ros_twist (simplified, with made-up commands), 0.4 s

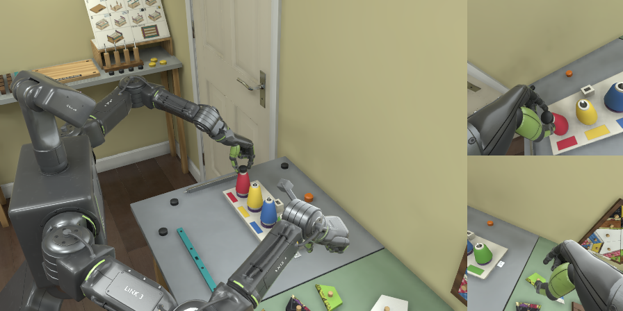R 595 -236 195, -4 30 -95, 99 13 1, 23, tips 15 20 124, 15 73 125, 7 43 74, -10 40 66, -22 39 59. L 545 227 127, 3 -14 -99, -96 -27 1, 16, tips 15 -24 125, 15 -67 126, 7 -44 65, -10 -41 58, -22 -41 52. Base. Camera 196 -945 978, 22 81 -55, 96 -28 -3

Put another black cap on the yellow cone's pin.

right_twist: {linear: {x: 0.001, y: 0.000, z: 0.000}, angular: {x: 0.00, y: 0.00, z: 0.00}}
right_gripper: {position: 0.024}
right_thumb: {thumb_x: 0.000, thumb_y: 0.000, thumb_z: 0.000}
right_index: {index_x: 0.000, index_y: 0.000, index_z: 0.000}
right_middle: {middle_x: 0.000, middle_y: 0.000, middle_z: 0.000}
right_ring: {ring_x: 0.000, ring_y: 0.000, ring_z: 0.000}
right_little: {little_x: 0.000, little_y: 0.000, little_z: 0.000}
left_twist: {linear: {x: 0.000, y: 0.000, z: 0.001}, angular: {x: 0.00, y: 0.01, z: -0.02}}
left_gripper: {position: 0.026}
left_thumb: {thumb_x: 0.000, thumb_y: 0.011, thumb_z: 0.000}
left_index: {index_x: 0.000, index_y: -0.015, index_z: 0.000}
left_middle: {middle_x: 0.000, middle_y: 0.001, middle_z: 0.018}
left_ring: {ring_x: -0.001, ring_y: 0.000, ring_z: 0.007}
left_little: {little_x: -0.002, little_y: 0.000, little_z: 0.010}
cmd_vel: {linear: {x: 0.000, y: 0.000}, angular: {z: 0.000}}
